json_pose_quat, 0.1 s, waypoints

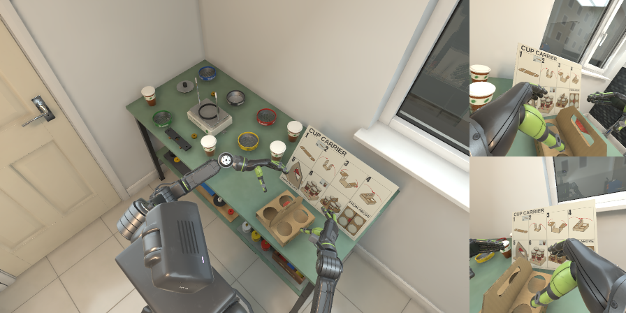R 533 -103 161, 22 75 -62, 97 -11 20, 96, tips 15 -12 123, 21 104 125, 4 104 125, -13 105 122, -28 101 104. L 563 114 160, 0 -89 -46, -97 11 -20, 96, tips 15 13 123, 21 -105 124, 4 -106 125, -13 -107 122, -27 -103 103. Base. Camera -12 -273 1266, 40 43 -81, 71 -70 -3
{"right": {"position": [0.533, -0.103, 0.161], "rotation": [0.213, -0.643, -0.632, -0.377], "gripper": 0.096, "thumb": [0.015, -0.012, 0.123], "index": [0.021, 0.104, 0.125], "middle": [0.004, 0.104, 0.125], "ring": [-0.013, 0.105, 0.122], "little": [-0.028, 0.101, 0.104]}, "left": {"position": [0.563, 0.114, 0.160], "rotation": [0.323, 0.531, -0.670, 0.406], "gripper": 0.096, "thumb": [0.015, 0.013, 0.123], "index": [0.021, -0.105, 0.124], "middle": [0.004, -0.106, 0.125], "ring": [-0.013, -0.107, 0.122], "little": [-0.027, -0.103, 0.103]}, "base": [0.000, 0.000, 0.000]}

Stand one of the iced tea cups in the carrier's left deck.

{"right": {"position": [0.533, -0.104, 0.161], "rotation": [0.217, -0.643, -0.632, -0.375], "index": [0.021, 0.106, 0.125], "middle": [0.004, 0.106, 0.125], "ring": [-0.012, 0.106, 0.122], "little": [-0.028, 0.105, 0.102]}, "left": {"position": [0.563, 0.113, 0.161], "thumb": [0.015, 0.012, 0.123], "index": [0.021, -0.105, 0.125], "ring": [-0.013, -0.106, 0.122], "little": [-0.028, -0.104, 0.103]}, "base": [0.000, 0.001, 0.000]}
